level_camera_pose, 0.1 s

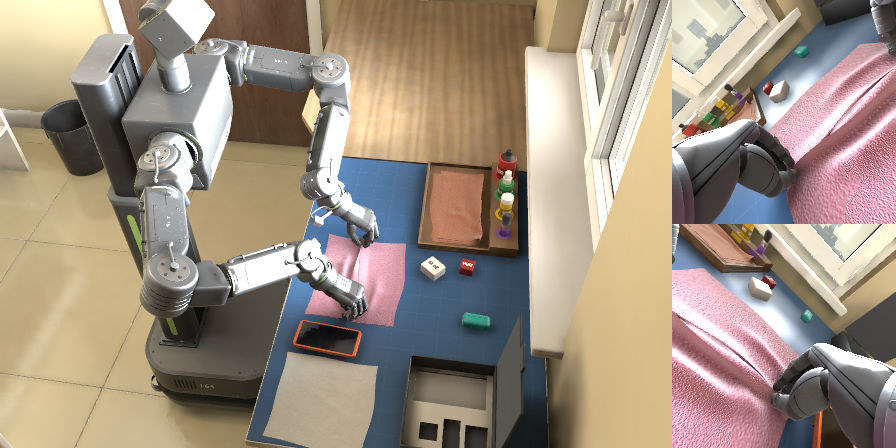R -21 1235 909, 2 100 -1, 98 -2 -20, 3, tips 13 31 103, 17 45 105, 3 49 104, -10 42 102, -23 44 92. L 10 1234 1105, 3 100 0, -98 3 20, 4, tips 14 -30 104, 17 -46 105, 4 -47 105, -10 -41 102, -23 -42 92. Base. Camera 1247, -3 72 69, 100 5 0
R495809477502600499598498480003t500500500i500500500m500500500r500500500l500500500 L502809526503600500402503520004t500500500i500500500m500500500r500500500l500500500 B500500500

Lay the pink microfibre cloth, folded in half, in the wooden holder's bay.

R494809477502600499598498480000t501511496i500493498m500496499 L502809526502600500402502520000t501488496i500506497m500506498l500499500
